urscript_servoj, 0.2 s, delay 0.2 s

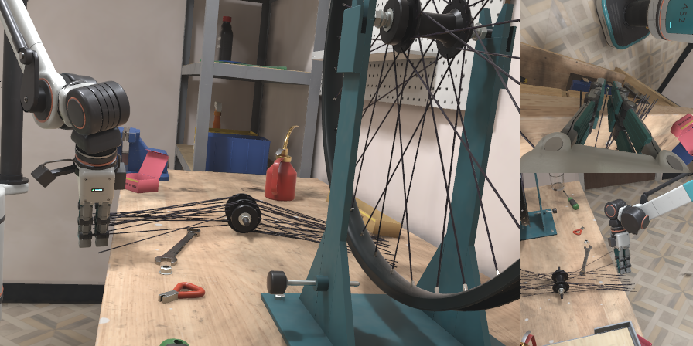R joints 9 36 132 15 112 -61, 570 -27 -4, -33 30 -90, -74 51 44, 13. Torso joints 18. Camera 1302 -673 275, -52 84 -15, 84 54 10
servoj([0.1643, 0.6216, 2.3110, 0.2643, 1.9473, -1.0647])
rq_move(227)
set_torso([0.018])

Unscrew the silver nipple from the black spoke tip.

servoj([0.1681, 0.6423, 2.3075, 0.2756, 1.9825, -1.0723])
